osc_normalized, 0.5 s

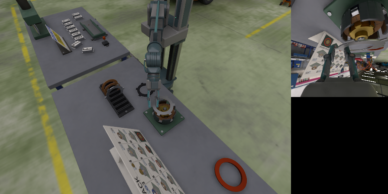R 612 674 131, 38 52 -77, -85 51 -8, 27. Base. Camera 862 976 735, -33 -49 -81, -82 58 -2

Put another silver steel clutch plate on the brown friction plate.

[-0.021, 0.025, -0.101, 0.046, 0.008, 0.010, 1.00, 0.000, 0.000, 0.000]
